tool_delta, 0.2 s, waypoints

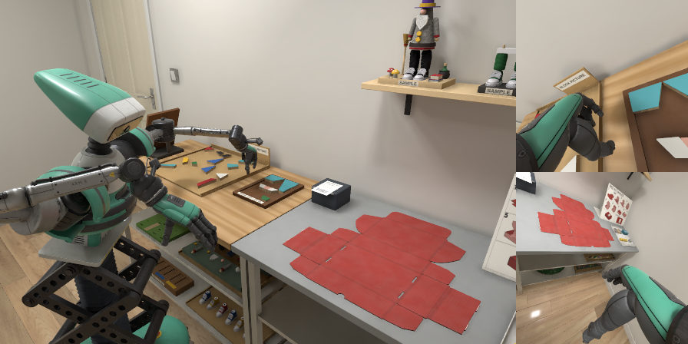R -185 499 756, 0 100 0, 100 0 -5, 96, tips 15 -12 123, 21 106 124, 4 106 125, -13 107 122, -28 104 102. L -55 658 1590, -1 100 0, -41 0 -91, 33, tips 15 -14 124, 16 -80 126, 7 -44 74, -10 -40 66, -21 -39 59. Base. Camera 725, -1 39 92, 100 3 0

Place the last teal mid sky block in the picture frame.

R500500500 L445464501500499484501t500500500i500500500m500500500r500500500l500500500 B500500500
